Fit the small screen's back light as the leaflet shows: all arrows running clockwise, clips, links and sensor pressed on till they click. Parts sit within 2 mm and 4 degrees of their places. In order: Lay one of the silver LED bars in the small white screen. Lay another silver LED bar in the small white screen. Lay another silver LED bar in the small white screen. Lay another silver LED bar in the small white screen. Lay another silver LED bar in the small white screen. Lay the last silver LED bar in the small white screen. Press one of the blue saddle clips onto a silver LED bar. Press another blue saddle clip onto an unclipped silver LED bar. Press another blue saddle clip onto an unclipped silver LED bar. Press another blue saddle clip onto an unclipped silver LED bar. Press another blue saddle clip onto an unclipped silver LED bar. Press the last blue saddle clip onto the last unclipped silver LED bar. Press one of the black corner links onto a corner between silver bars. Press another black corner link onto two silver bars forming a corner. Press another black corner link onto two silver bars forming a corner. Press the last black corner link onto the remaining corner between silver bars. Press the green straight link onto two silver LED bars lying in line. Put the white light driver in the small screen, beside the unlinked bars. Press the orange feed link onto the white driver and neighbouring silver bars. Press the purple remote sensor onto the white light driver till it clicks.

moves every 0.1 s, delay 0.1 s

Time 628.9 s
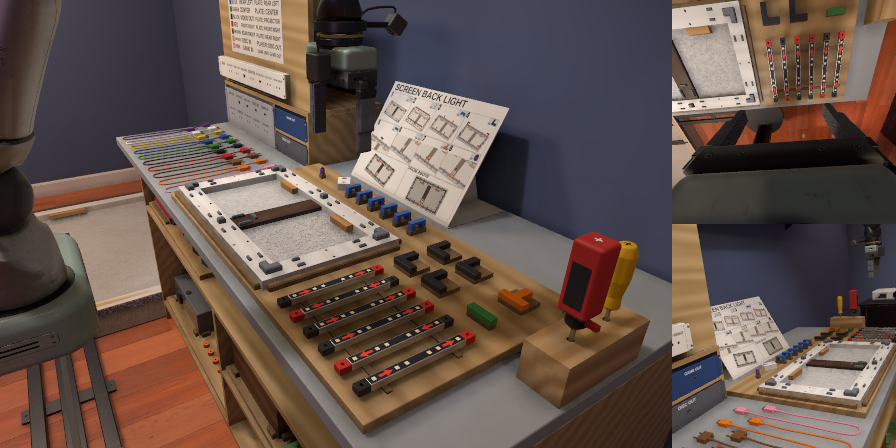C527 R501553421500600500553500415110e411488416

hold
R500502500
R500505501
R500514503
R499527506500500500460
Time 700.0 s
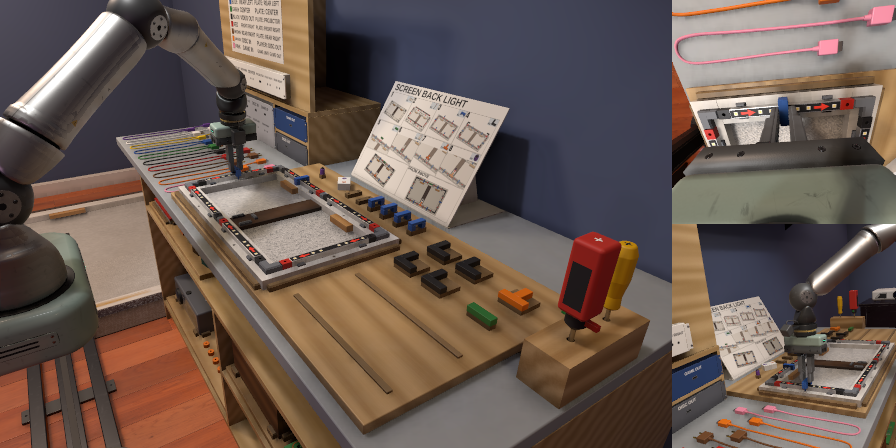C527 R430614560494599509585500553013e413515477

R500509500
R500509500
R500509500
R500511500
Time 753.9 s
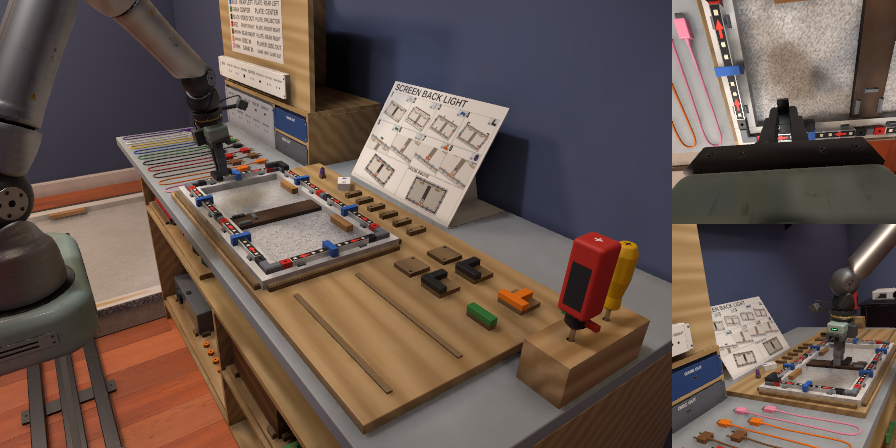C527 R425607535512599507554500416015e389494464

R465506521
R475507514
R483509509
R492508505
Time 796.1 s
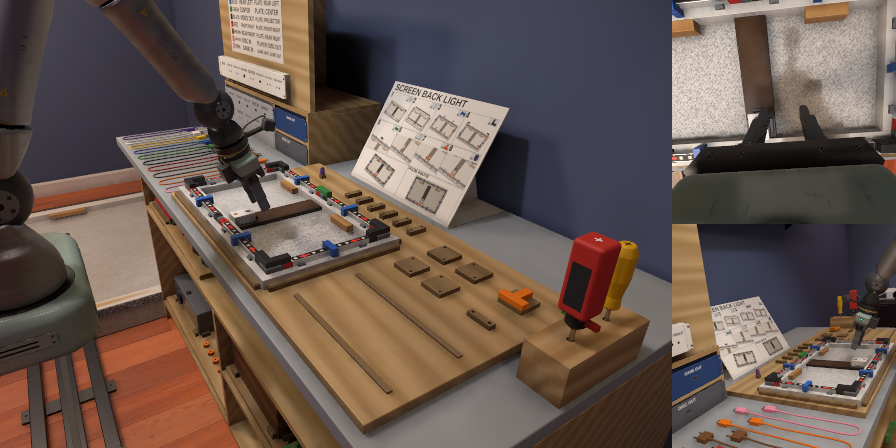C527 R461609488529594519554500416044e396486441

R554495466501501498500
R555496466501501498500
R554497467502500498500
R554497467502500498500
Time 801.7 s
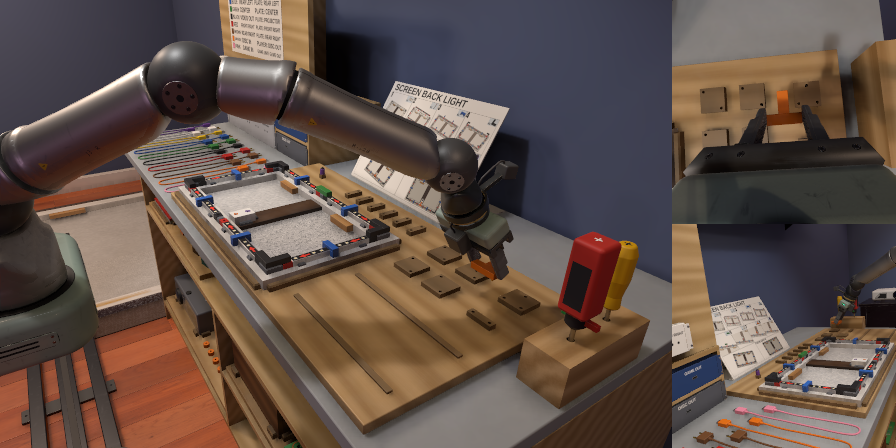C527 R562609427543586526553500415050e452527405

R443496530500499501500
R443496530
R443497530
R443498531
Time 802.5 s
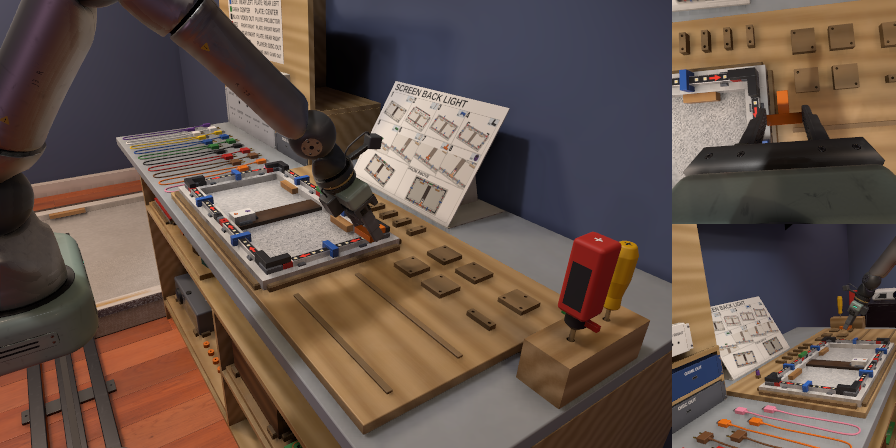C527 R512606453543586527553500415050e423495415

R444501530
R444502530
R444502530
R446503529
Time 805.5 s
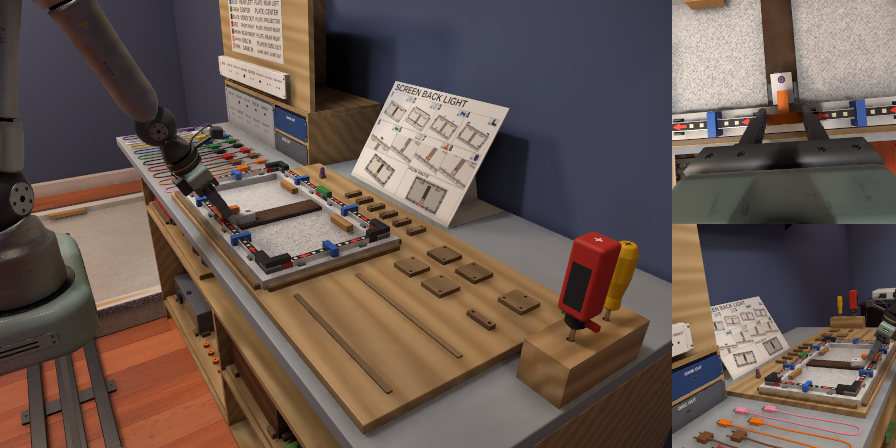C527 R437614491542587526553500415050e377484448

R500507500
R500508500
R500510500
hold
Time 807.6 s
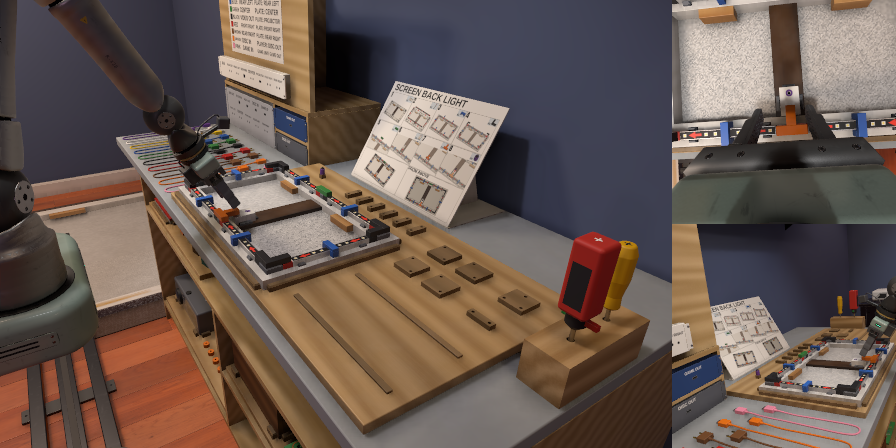C527 R441608498541588526554500416061e373485450

R534494553498497503500
R535494553498497503500
R534497555498496503500
R534499554498496503500
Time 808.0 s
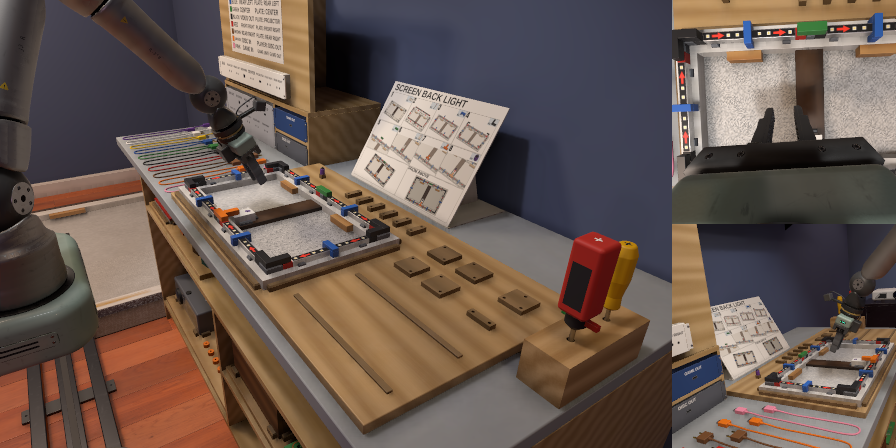C527 R456605520535590524558499419028e378494467

R534500554498497503500
R534502554499497503500
R536504554499497503500
R535506553499497503500
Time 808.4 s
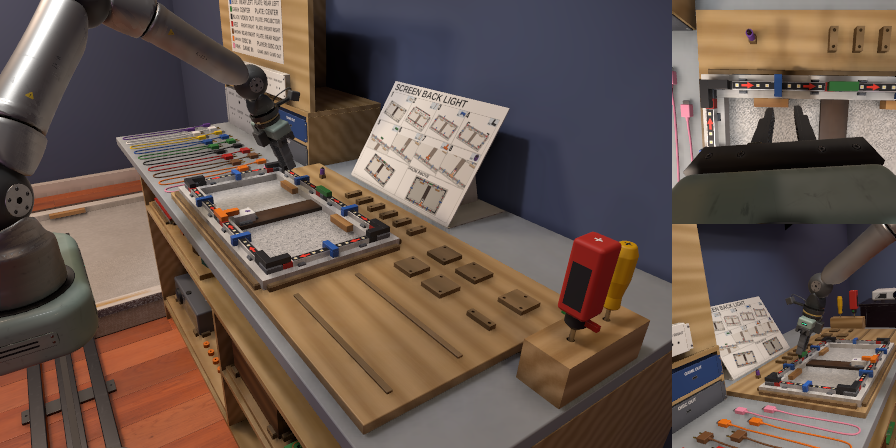C527 R470605544529593523562500422028e388509483

R531507549499497502500
R529508544499497502500
R524510536499497501500
R519514528500498501500
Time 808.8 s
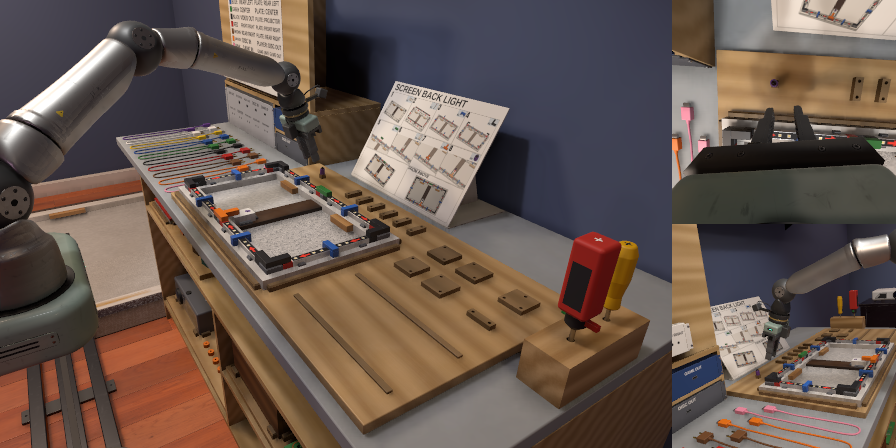C527 R484607566525595521566500424028e405532493

R512513518
R507512509
R502507504
R501504501500500500500
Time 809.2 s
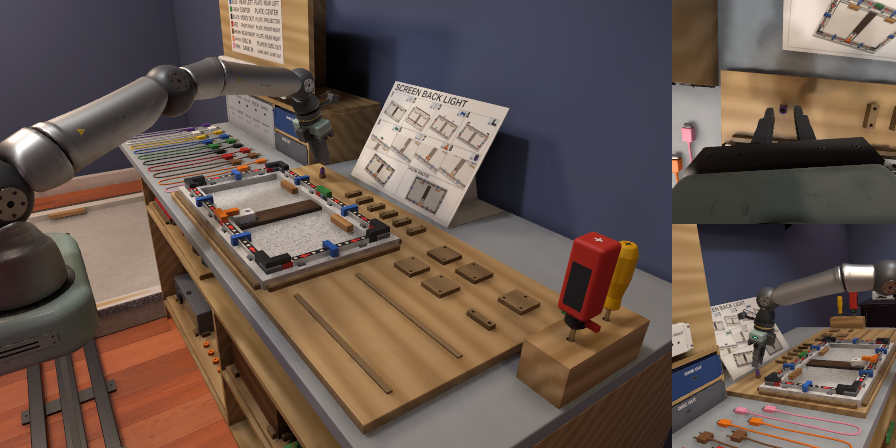C527 R489613574523595521567500426028e415550495

R501502500
hold
hold
hold
hold
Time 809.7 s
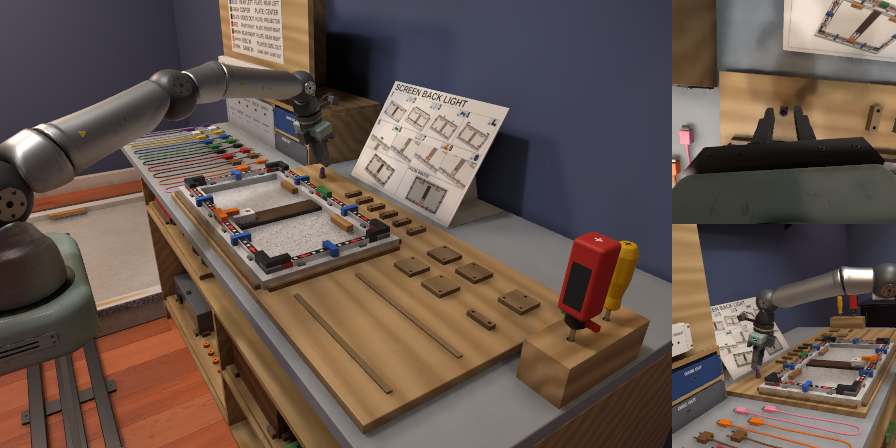C527 R490614574523595520567500426028e416551495

R500503500
R499506500
R499510501
R499511501
R500510500
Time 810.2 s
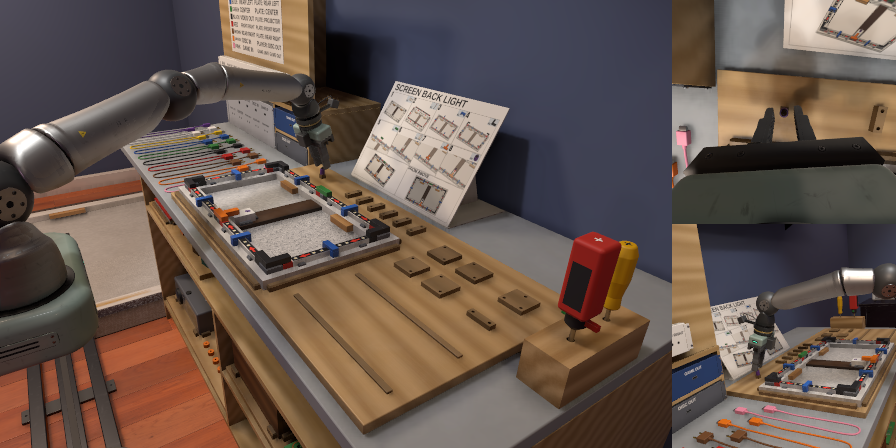C527 R489617575523595521567500426028e416552495

R500507500500499500500
R500505500
R500504500
hold
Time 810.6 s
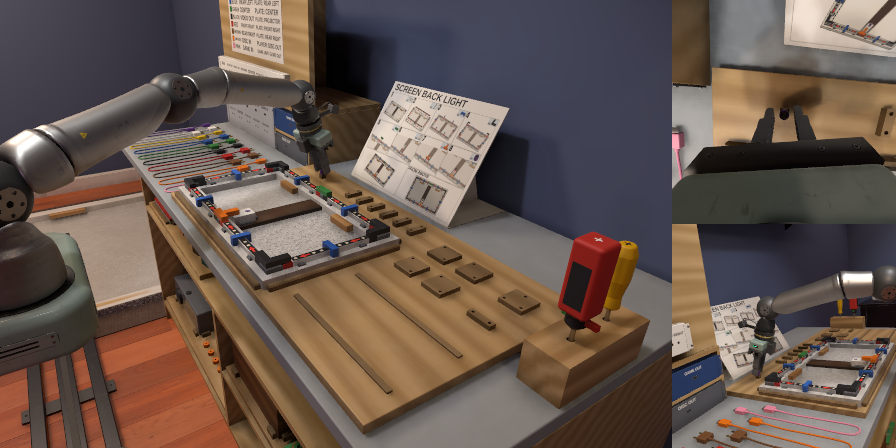C527 R489620575523595521567500426028e416553496

hold
R500500500500500500472
hold
hold
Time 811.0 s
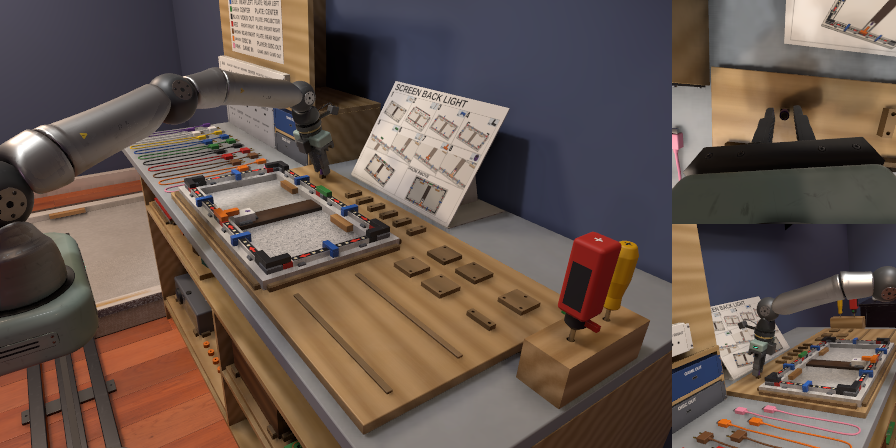C527 R489621575523595521568500426013e416553496

hold
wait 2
R500493499
R499485498
R496474492
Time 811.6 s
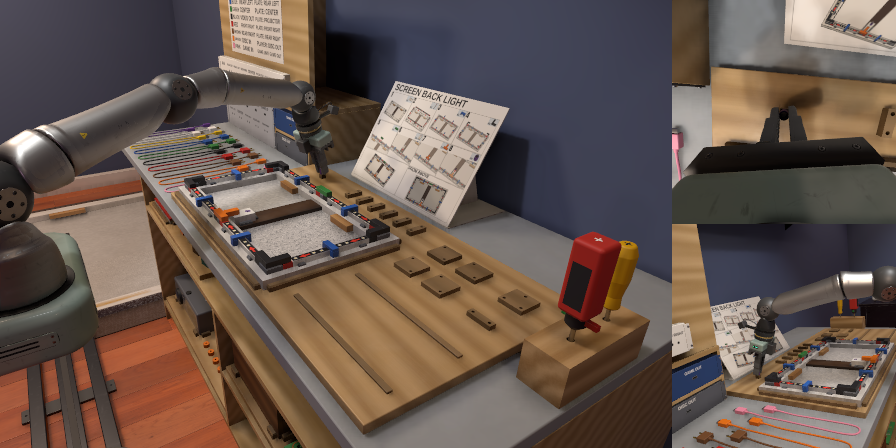C527 R489620575523595521567500426012e416552496

R492468484
R485472473e471448494
R479482464
R475488454
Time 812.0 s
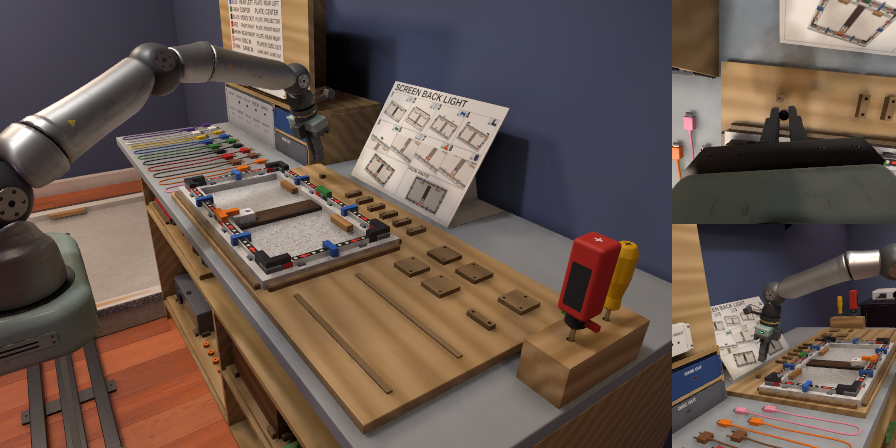C527 R486608567523595521568500426012e408536493

R472492446
R469496443
R469498443
R469500443
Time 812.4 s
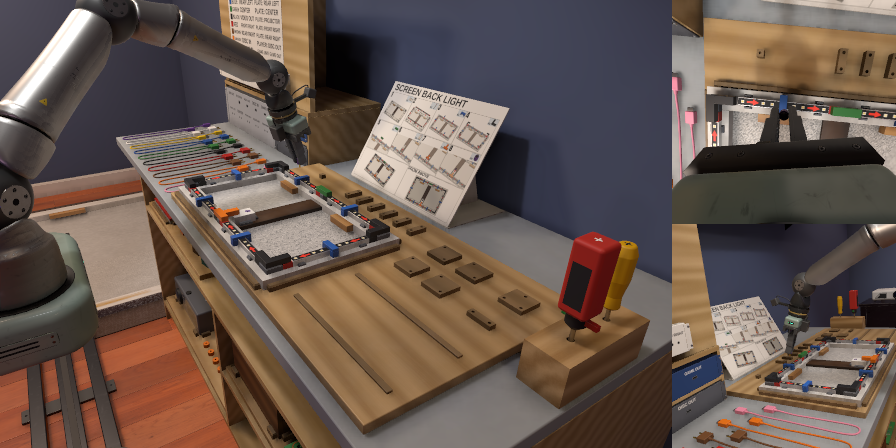C527 R474604545523595522568500426012e394511483

R469502443e480467467
R470504444e482471468
R471506446
R475507452
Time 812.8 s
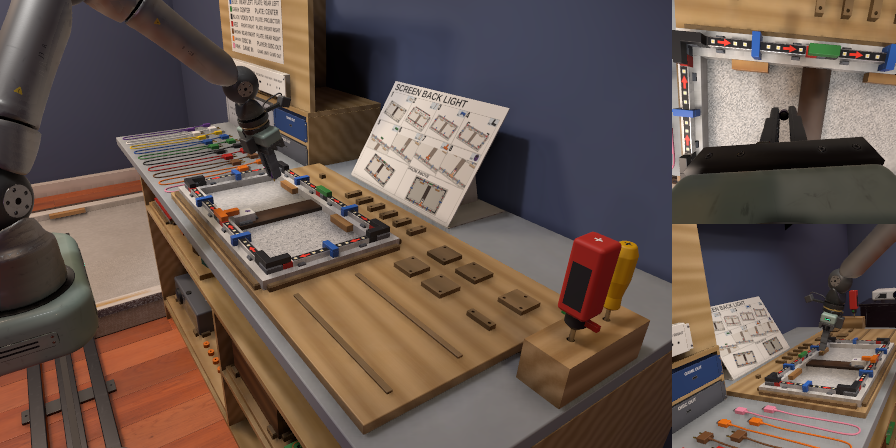C527 R460605520523595521568500426012e386495467

R478508459
R484509469
R490510479
R495510489
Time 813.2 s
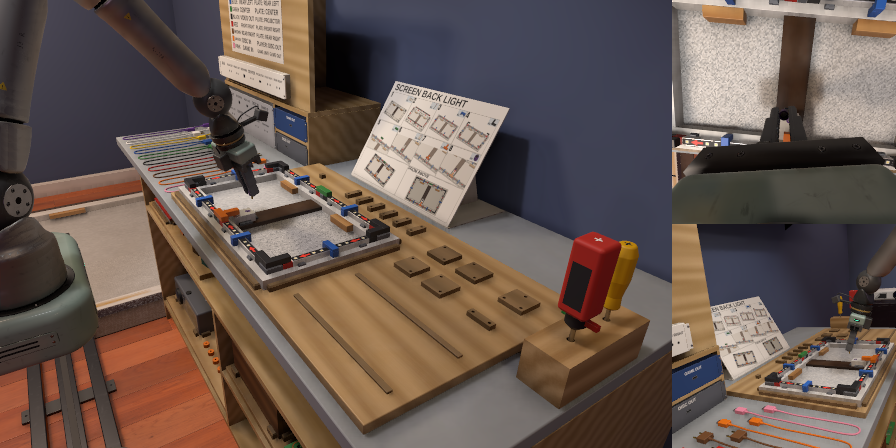C527 R451608502523595521568500426012e383488455

R498509496
R499506498
R500503499
hold
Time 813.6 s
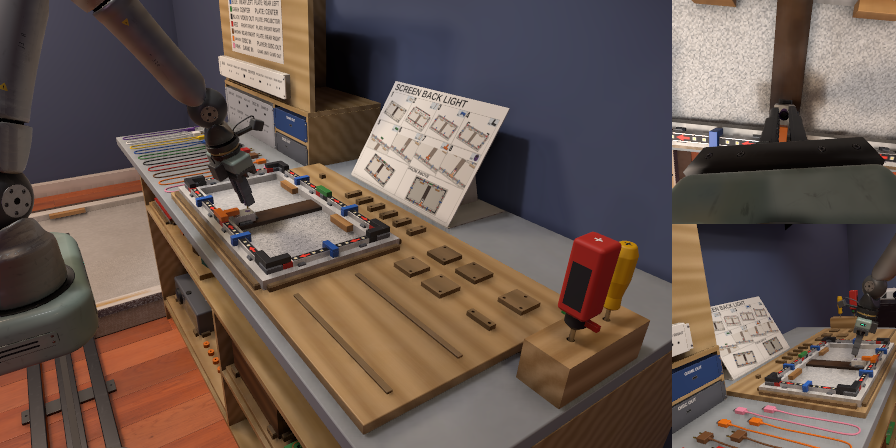C527 R449612499523595521567500426012e385488455

hold
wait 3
R500501501
R501503501
R501504501
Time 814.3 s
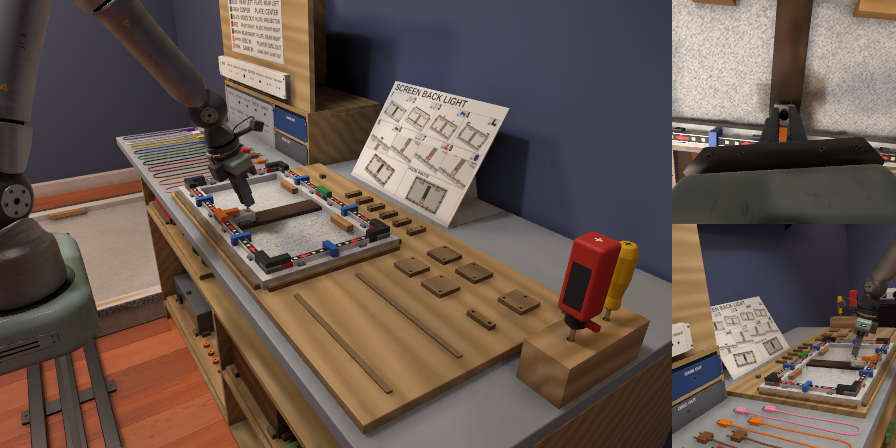C527 R449612499523595521568500426012e385488455

R500505500
R500507499
R500511499
R500514499
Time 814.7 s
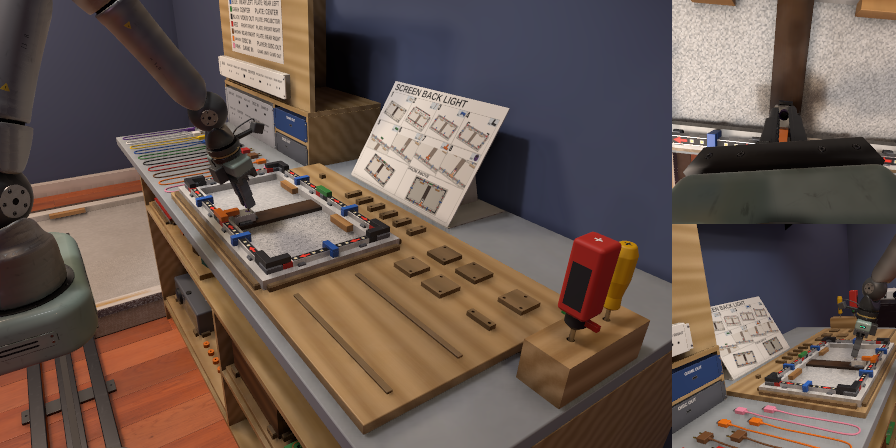C527 R449613499523595521568500426012e386489456

R500516499499500501500
R499517499
hold
R499511499
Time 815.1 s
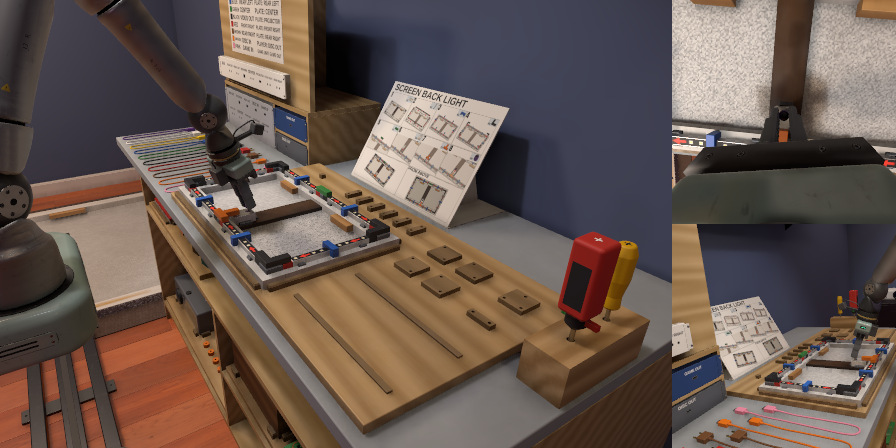C527 R450614499524594523567501426013e388489455

R499508499
R499507498
hold
hold
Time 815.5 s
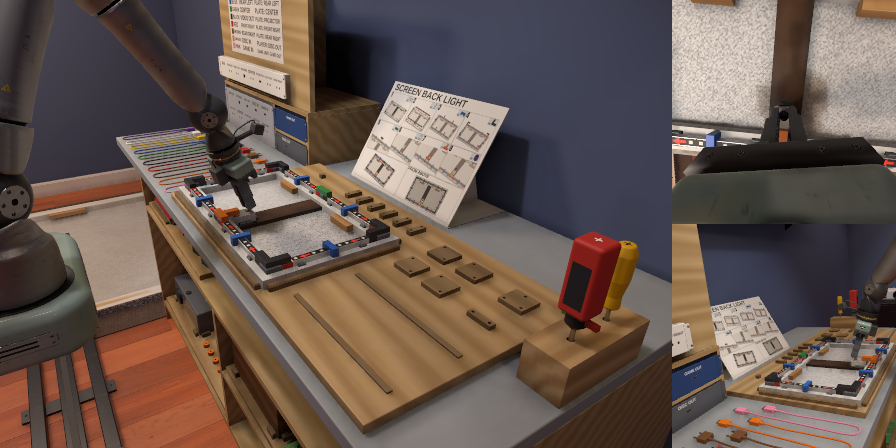C527 R450614499524595522568500426012e387489455

R499504499
R499501499
R499499498
R499498499
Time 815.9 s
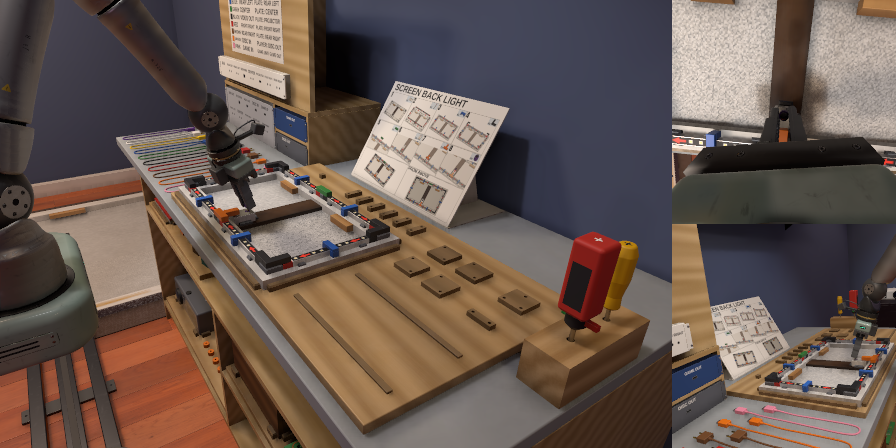C527 R449614499523595521568500426012e387489456

R500498500
hold
R500500500
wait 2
R500501500
R499502500
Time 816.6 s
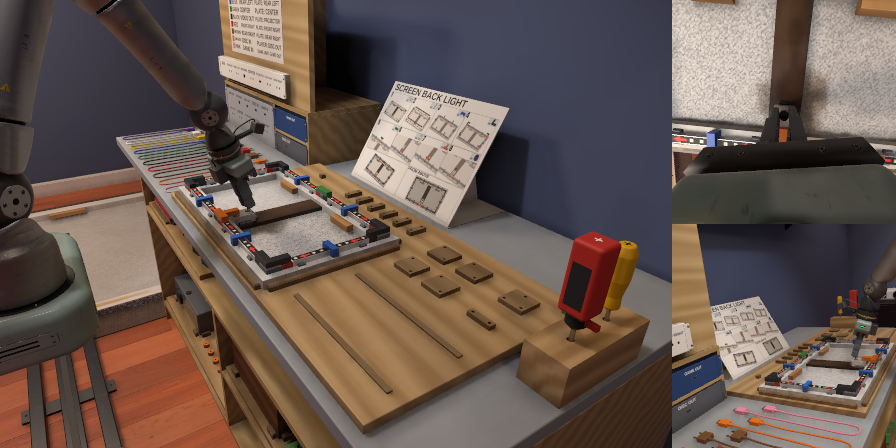C527 R449613499523595521568500426012e386489455

hold
R500502500
R501503500
R501504500
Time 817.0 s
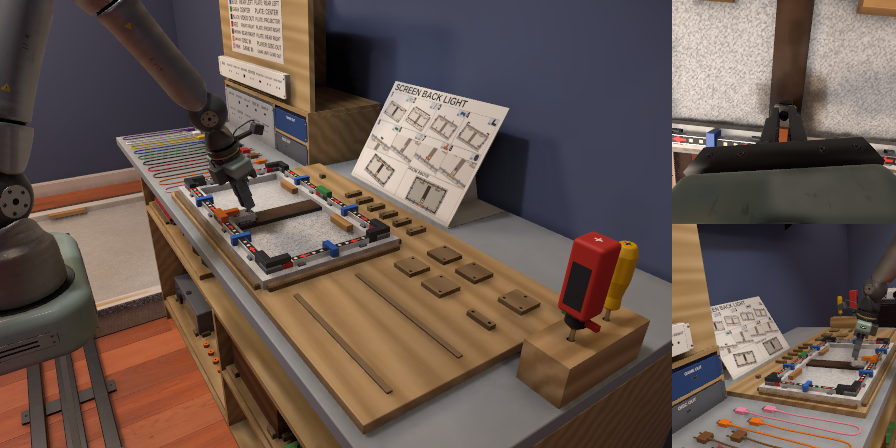C527 R449614499523595521568500426012e387489456

R500503500
R500503500
hold
hold
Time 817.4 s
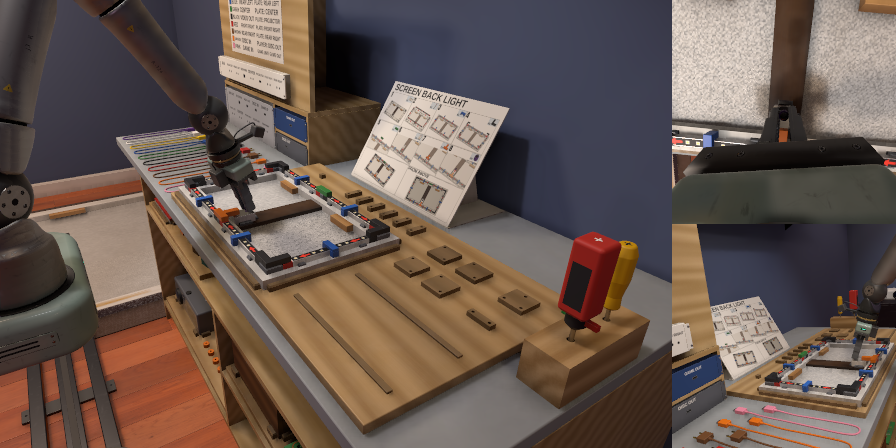C527 R449615499523595521568500426012e388489456

hold
R500500500500500500510
R500500500500500500509
hold
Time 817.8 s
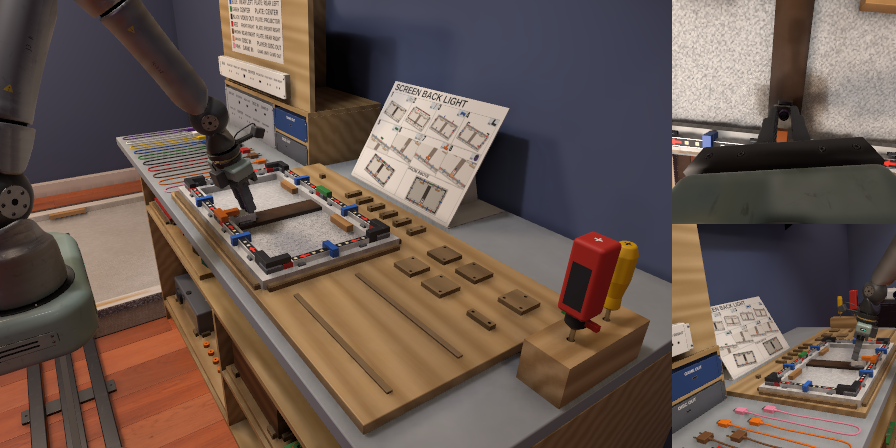C527 R449616499523595521568500426022e388489456

hold
R500499500
R500498500
R500498500500500500479
hold
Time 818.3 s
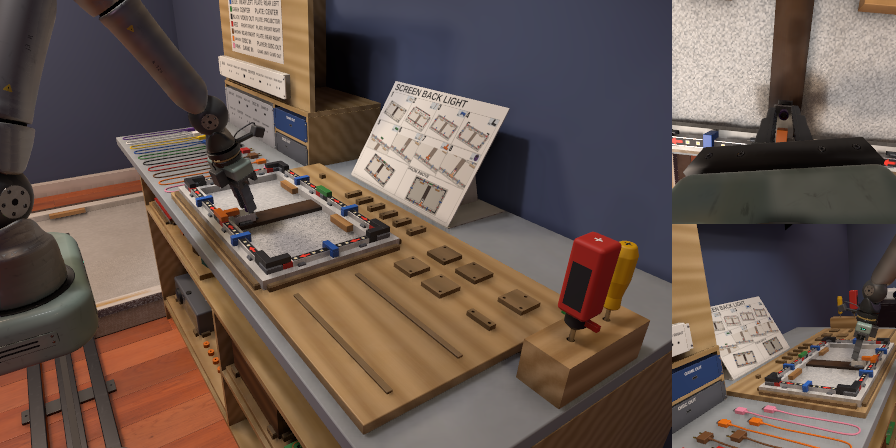C527 R449615499523595521568500426013e387489456

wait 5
R499502500
R499504500
R500506500
R500508500
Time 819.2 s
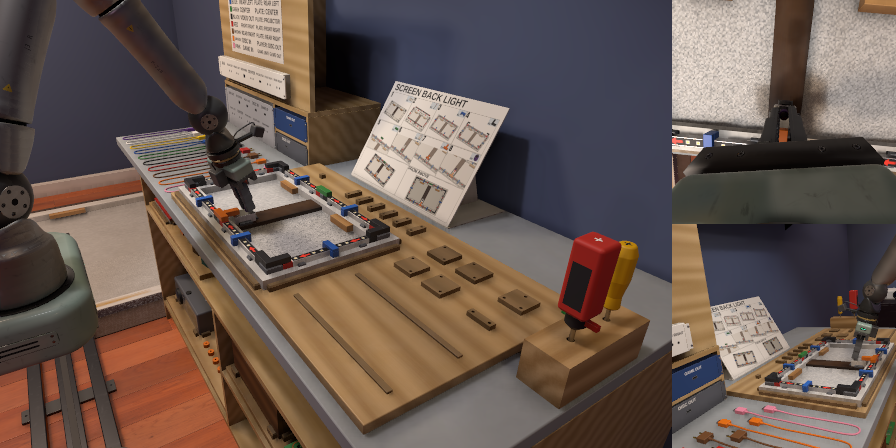C527 R449615499523595521567500426012e388489456

R500510500
R500507500
R500503500
R500502500
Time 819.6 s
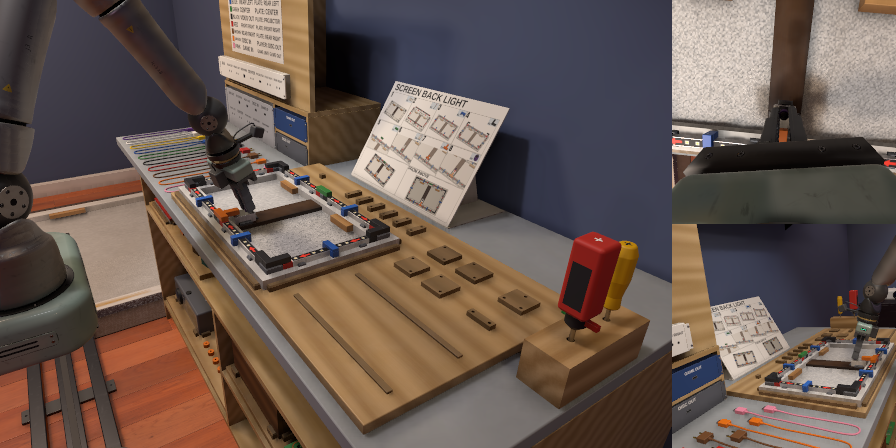C527 R449615499523595521568500426012e388489456

R500501500
hold
hold
R500501500500500500510
hold
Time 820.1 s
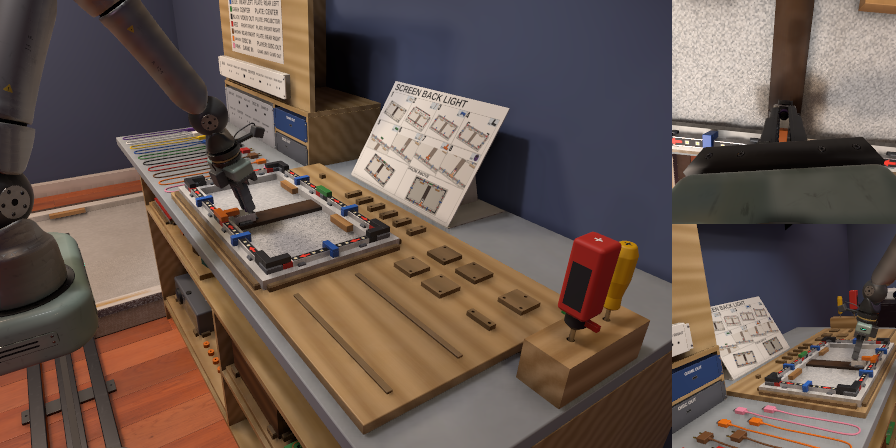C527 R449615499523595521568500426012e388489456

hold
hold
R500497500
R500491500
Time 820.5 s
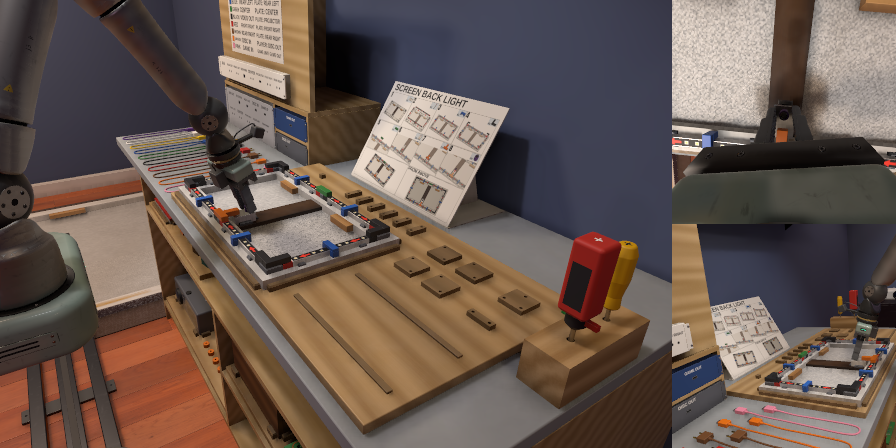C527 R449616499523595521568500426022e388489456

R500481500
R501471499499500501500e481492489
R503463496498500503500e482492487
R506460492495500505500e488492485
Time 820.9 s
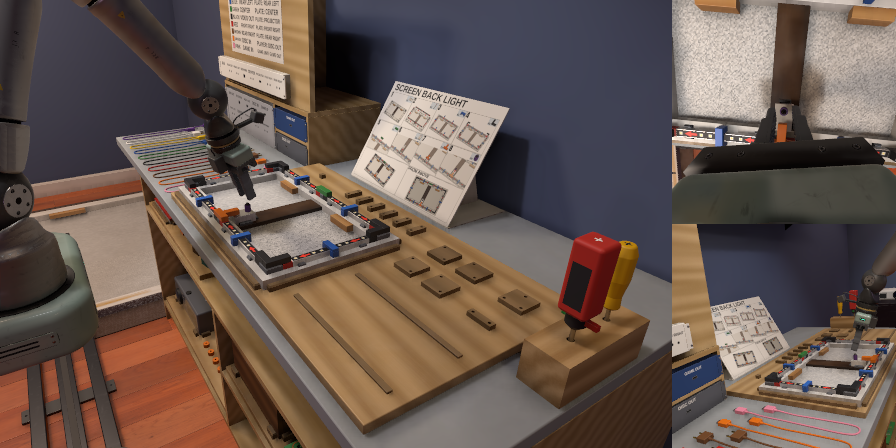C527 R449605499522596520568500426022e383487453

R510459489494500506500e495494487
R511461489493501507500e499497491
R508470490494501506500e501499495
R505482494496500504500
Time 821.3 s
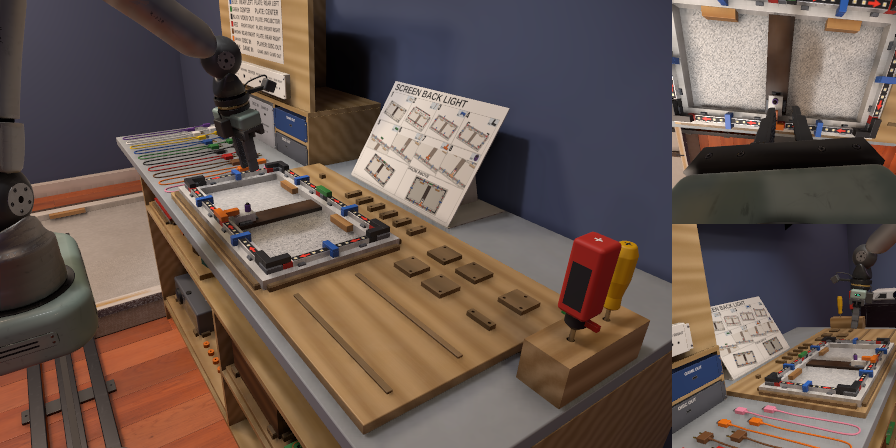C527 R453588494513598512567500426022e380484447

R502492498
hold
hold
hold
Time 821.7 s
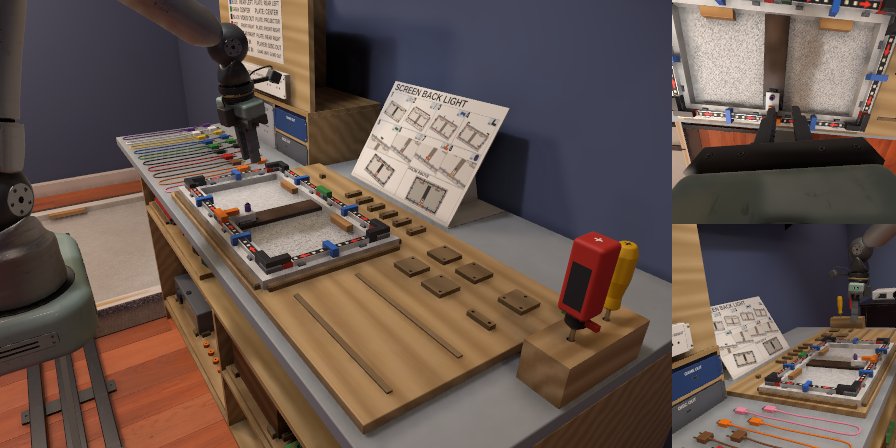C527 R454585493510599509567500426022e380484446

hold
hold
hold
hold
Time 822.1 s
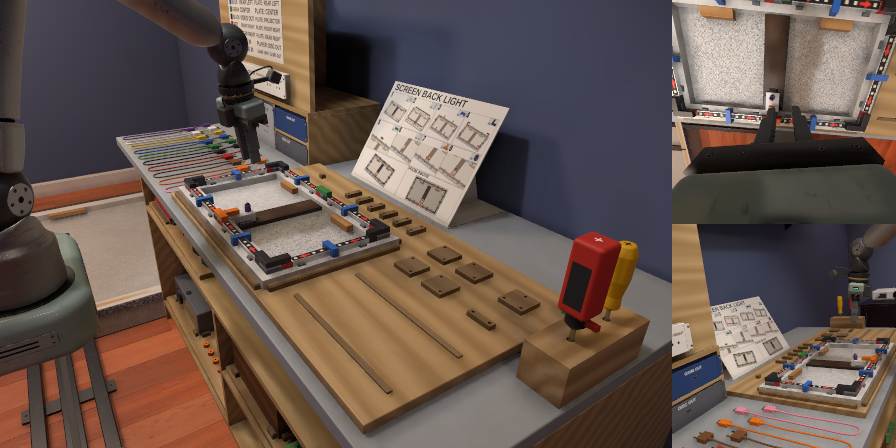C527 R454585493510599509567500426022e380484446

hold
hold
hold
hold
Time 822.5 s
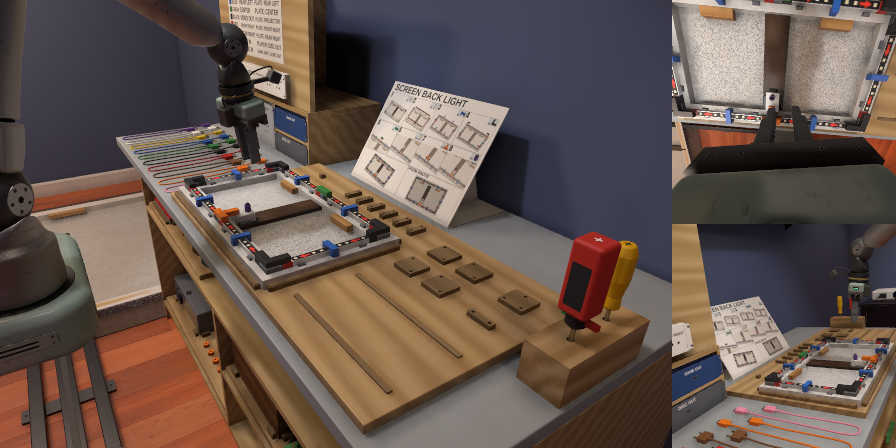C527 R454585493510599509567500426022e380484446

done
